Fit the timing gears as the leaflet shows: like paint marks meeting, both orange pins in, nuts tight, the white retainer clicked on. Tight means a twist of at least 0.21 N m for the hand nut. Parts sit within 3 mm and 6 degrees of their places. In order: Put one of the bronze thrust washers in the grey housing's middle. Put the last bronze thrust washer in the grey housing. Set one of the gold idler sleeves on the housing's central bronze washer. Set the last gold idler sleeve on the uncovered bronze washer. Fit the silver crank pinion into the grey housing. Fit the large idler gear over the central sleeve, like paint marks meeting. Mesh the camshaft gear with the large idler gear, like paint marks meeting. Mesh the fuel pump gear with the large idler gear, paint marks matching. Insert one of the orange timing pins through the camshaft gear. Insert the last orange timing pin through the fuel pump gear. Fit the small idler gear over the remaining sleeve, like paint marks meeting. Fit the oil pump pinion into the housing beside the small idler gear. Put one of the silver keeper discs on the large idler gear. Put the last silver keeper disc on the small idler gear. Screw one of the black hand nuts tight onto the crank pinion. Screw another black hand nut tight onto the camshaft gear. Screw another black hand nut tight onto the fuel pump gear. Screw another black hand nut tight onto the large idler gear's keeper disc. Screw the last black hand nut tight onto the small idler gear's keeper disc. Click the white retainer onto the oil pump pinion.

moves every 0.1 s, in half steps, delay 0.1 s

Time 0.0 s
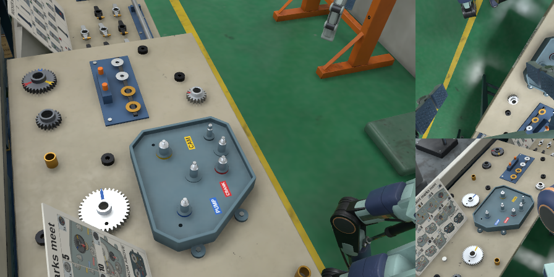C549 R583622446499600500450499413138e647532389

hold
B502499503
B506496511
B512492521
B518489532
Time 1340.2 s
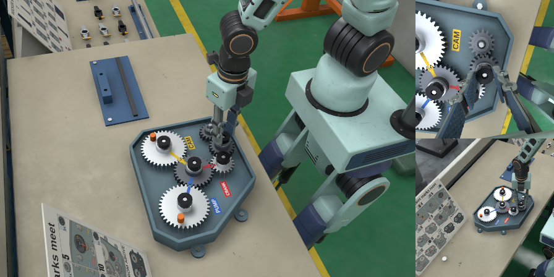C549 R524679410500600500572500570031e570535416

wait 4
R500500500500500500514
R500500500500500500509
hold
hold
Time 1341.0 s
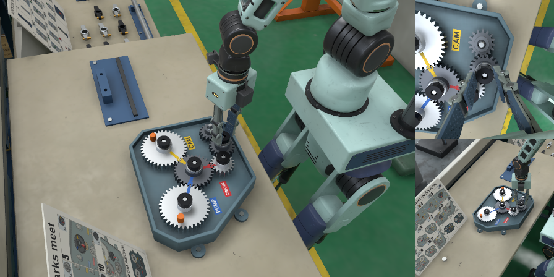C549 R524679410500600500572500570038e570535416

hold
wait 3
R500500500500500500478
hold
hold
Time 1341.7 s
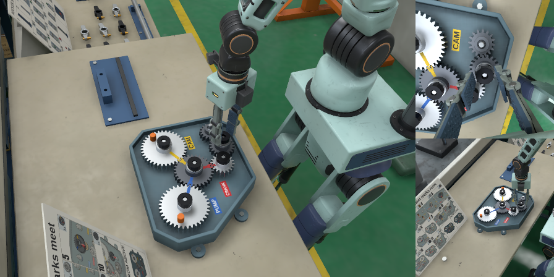C549 R524679410500600500572500570036e570535416

hold
hold
hold
hold
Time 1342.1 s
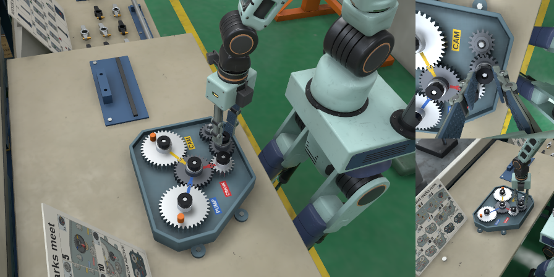C549 R524679410500600500572500570031e570535416

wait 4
R500500500500500500515
R500500500500500500509
hold
hold
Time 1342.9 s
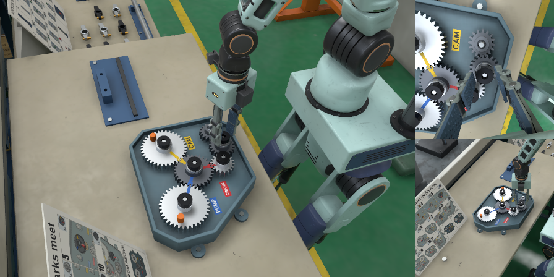C549 R524679410500600500572500570041e570535416

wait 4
R500500500500500500478
hold
hold
hold
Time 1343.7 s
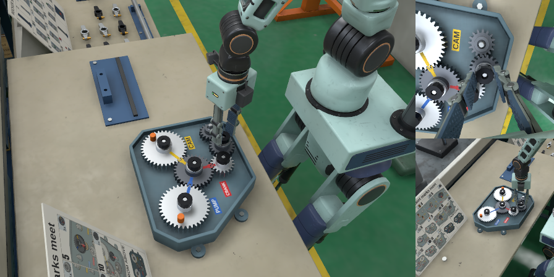C549 R524679410500600500572500570032e570535416

hold
hold
hold
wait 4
R500500500500500500515
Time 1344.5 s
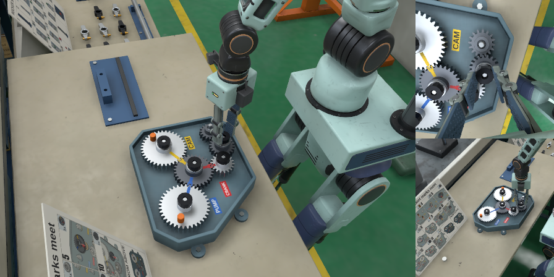C549 R524679410500600500572500570031e570535416

R500500500500500500509
hold
hold
hold
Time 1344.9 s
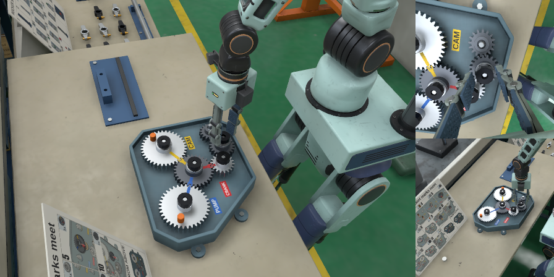C549 R524679410500600500572500570040e570535416

hold
hold
hold
R500500500500500500478
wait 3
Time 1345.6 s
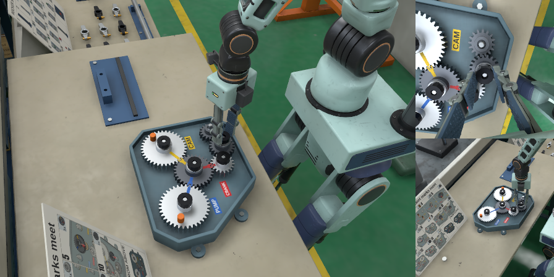C549 R524679410500600500572500570032e570535416

hold
hold
hold
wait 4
R500500500500500500514
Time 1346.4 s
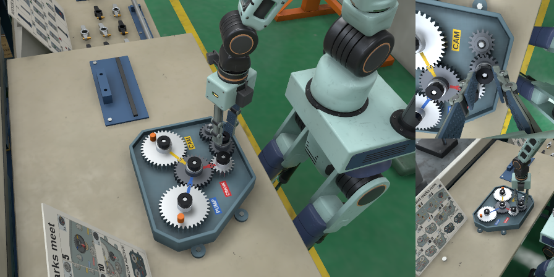C549 R524679410500600500572500570031e570535416

R500500500500500500509
hold
hold
hold
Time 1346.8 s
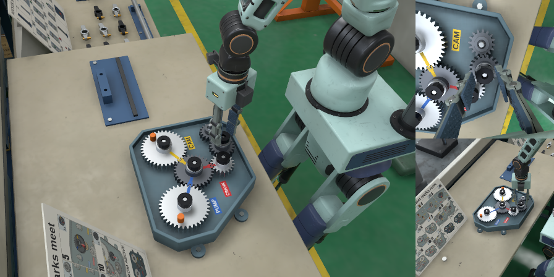C549 R524679410500600500572500570040e570535416

hold
hold
hold
R500500500500500500478
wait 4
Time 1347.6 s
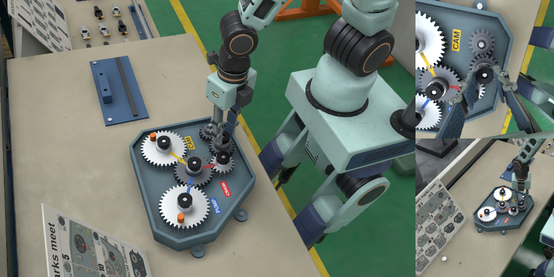C549 R524679410500600500572500570032e570535417

hold
hold
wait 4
R500500500500500500514
R500500500500500500509
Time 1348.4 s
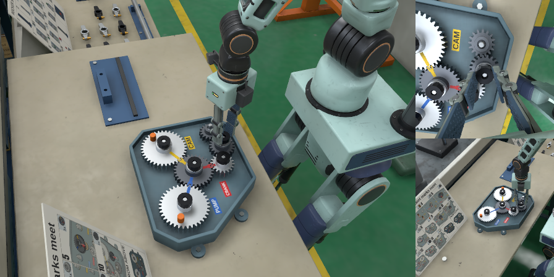C549 R524679410500600500572500570031e570535416

hold
hold
hold
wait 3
R500500500500500500478
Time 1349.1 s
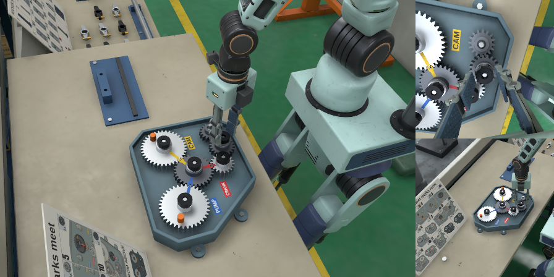C549 R524679410500600500572500570041e570535416

hold
hold
hold
hold
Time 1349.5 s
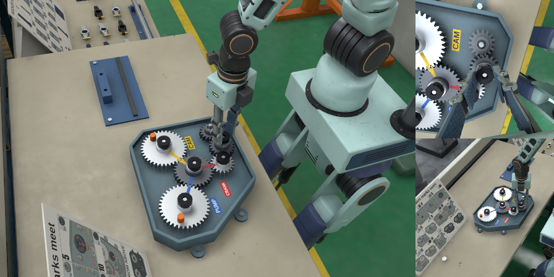C549 R524679410500600500572500570032e570535416

hold
hold
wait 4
R500500500500500500514
R500500500500500500509
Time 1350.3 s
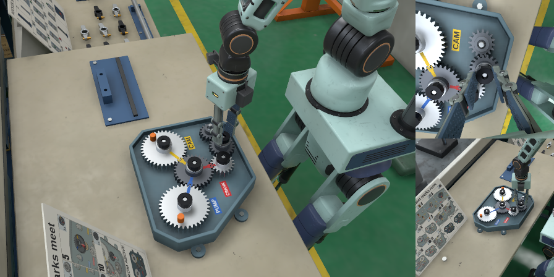C549 R524679410500600500572500570032e570535416

hold
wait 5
R500500500500500500478
hold
hold
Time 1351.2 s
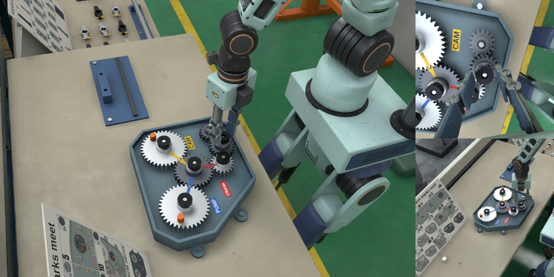C549 R524679410500600500572500570040e570535416

hold
hold
hold
hold
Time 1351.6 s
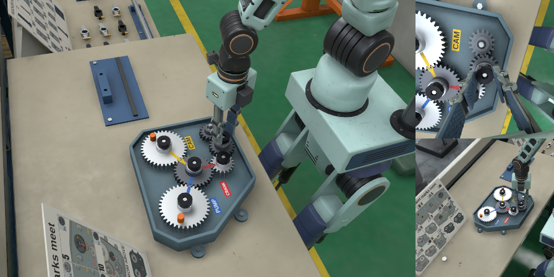C549 R524679410500600500572500570032e570535416

hold
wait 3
R500500500500500500515
R500500500500500500509
hold
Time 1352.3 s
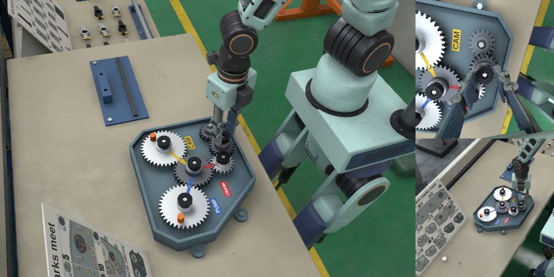C549 R524679410500600500572500570039e570535416

hold
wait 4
R500500500500500500478
hold
hold
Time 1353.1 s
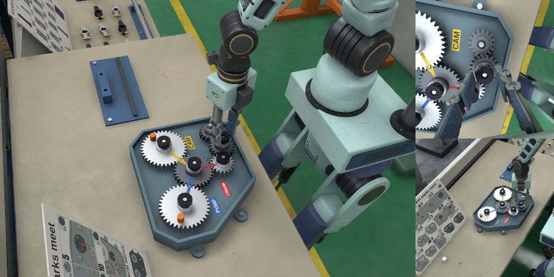C549 R524679410500600500572500570036e570535416

hold
hold
hold
hold
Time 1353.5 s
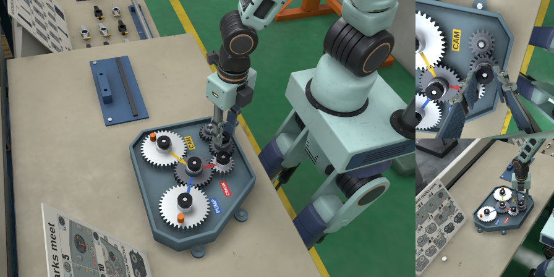C549 R524679410500600500572500570031e570535416

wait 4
R500500500500500500515
R500500500500500500509
hold
hold
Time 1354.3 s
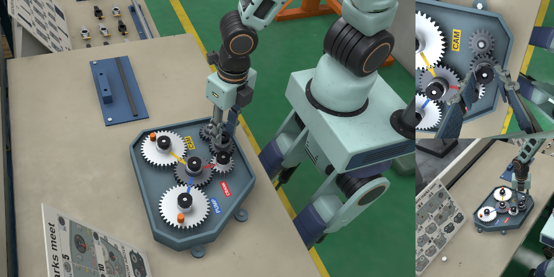C549 R524679410500600500572500570041e570535416

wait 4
R500500500500500500478
hold
hold
hold
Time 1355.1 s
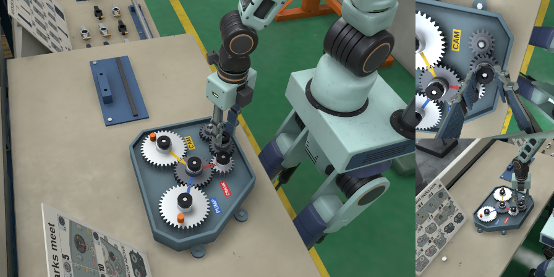C549 R524679410500600500572500570032e570535416

hold
hold
hold
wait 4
R500500500500500500514
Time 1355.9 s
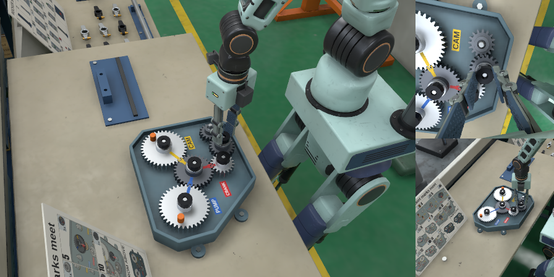C549 R524679410500600500572500570031e570535416

R500500500500500500509
hold
hold
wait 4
R500500500500500500478
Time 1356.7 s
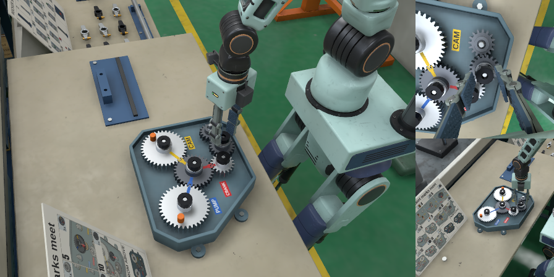C549 R524679410500600500572500570041e570535416

hold
hold
hold
hold
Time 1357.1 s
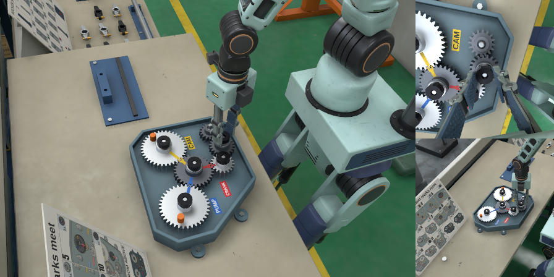C549 R524679410500600500572500570032e570535416

hold
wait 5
R500500500500500500514
R500500500500500500509
hold
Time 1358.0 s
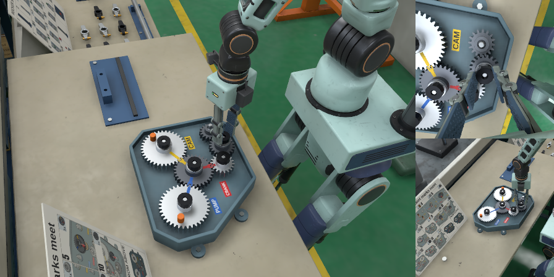C549 R524679410500600500572500570032e570535416

hold
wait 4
R500500500500500500478
hold
hold
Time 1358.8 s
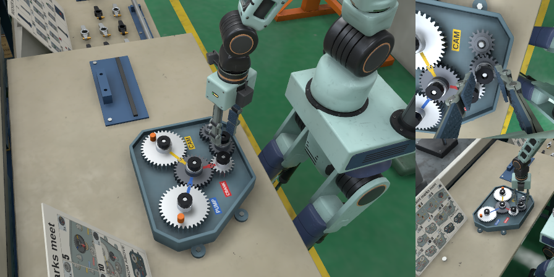C549 R524679410500600500572500570038e570535416

hold
hold
hold
hold
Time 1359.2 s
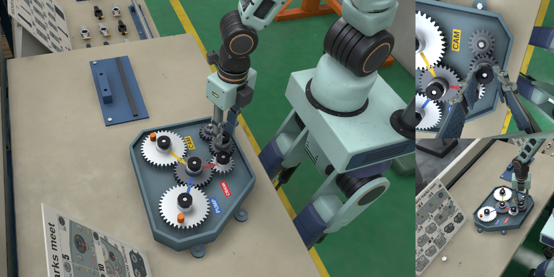C549 R524679410500600500572500570031e570535416

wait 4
R500500500500500500515
R500500500500500500509
hold
hold
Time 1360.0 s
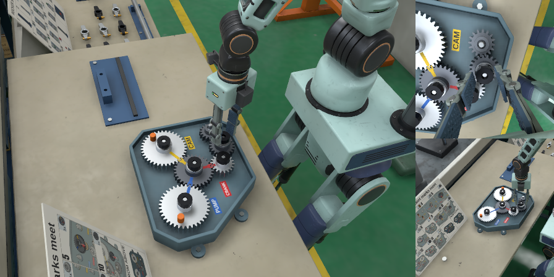C549 R524679410500600500572500570045e570535416

hold
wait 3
R500500500500500500478
hold
hold
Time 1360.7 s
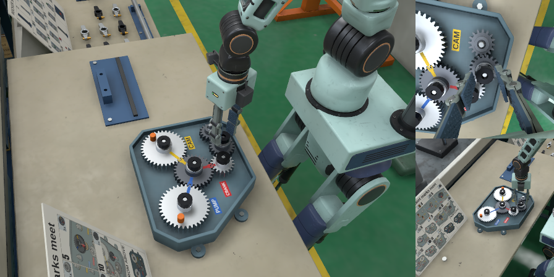C549 R524679410500600500572500570038e570535416

hold
hold
hold
hold
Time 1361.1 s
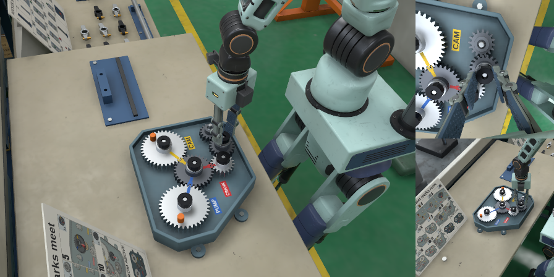C549 R524679410500600500572500570031e570535416

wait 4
R500500500500500500515
R500500500500500500509
hold
hold
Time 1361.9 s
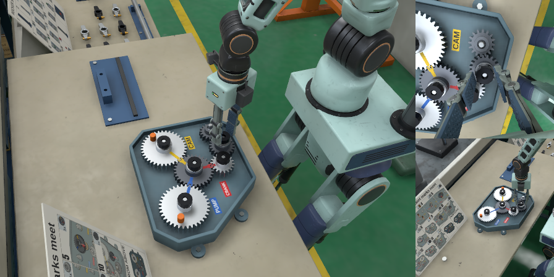C549 R524679410500600500572500570041e570535416

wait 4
R500500500500500500478
hold
hold
hold
